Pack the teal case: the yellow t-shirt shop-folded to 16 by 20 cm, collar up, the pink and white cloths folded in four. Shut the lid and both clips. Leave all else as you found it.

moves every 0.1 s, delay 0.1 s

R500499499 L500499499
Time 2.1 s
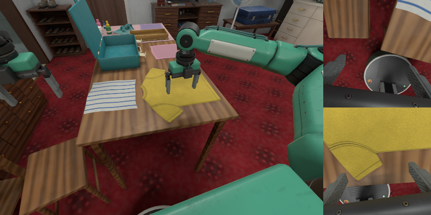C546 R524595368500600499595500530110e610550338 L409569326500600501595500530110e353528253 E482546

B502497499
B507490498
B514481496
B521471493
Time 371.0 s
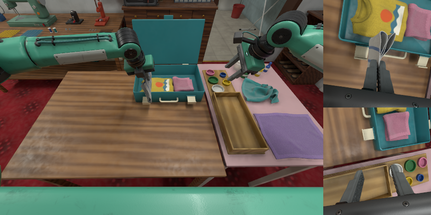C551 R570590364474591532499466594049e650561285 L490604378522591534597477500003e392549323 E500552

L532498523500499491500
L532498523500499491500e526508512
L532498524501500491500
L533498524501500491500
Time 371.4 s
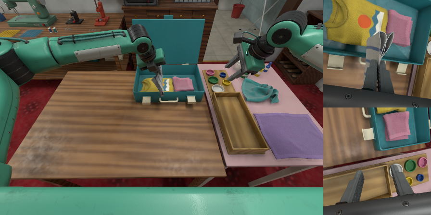C551 R570590364474591532499466594049e650561284 L502603388532589534594466501003e402552328 E500552

L533498523501500491500
L532498523501500491500
L532498522501500491500
L531498521501500491500e530511507
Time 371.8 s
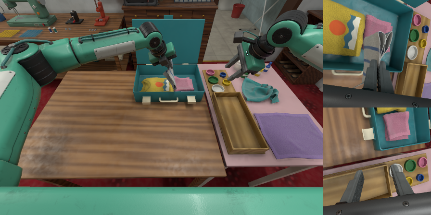C551 R570590364474591532499466594049e650560284 L517603398543584534589454501003e415558332 E500552

L531499520501500492500e531509506
L530500520501500492500e532512505
L530505519500500492500e534514504
L529508520500500492500e535515502
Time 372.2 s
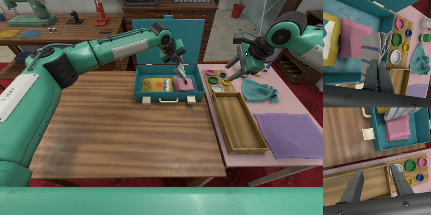C551 R570590364474591532499466594049e649560284 L532604409554577534582443501003e428562334 E500552

L528511518501500493500e535517500
L525513514501499493500
L522513510501499493500
L518514507501500494500
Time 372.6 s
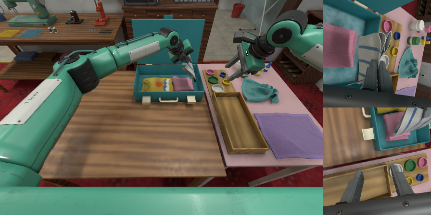C552 R570590364474591532499466594049e649560284 L542609415560572534577436501003e440569333 E500552

L515513504501500495500
L511514501500500496500
L509515499500500497500
L507516499500500497500
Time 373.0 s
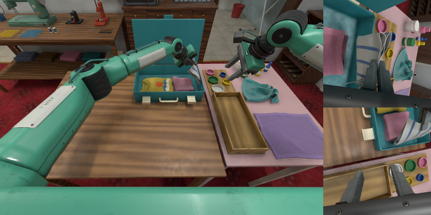C551 R570590364474591532499466594049e649560285 L549615417565568534572431501003e447575332 E500552

L505515498500500497500
L503513498
L502507498
hold
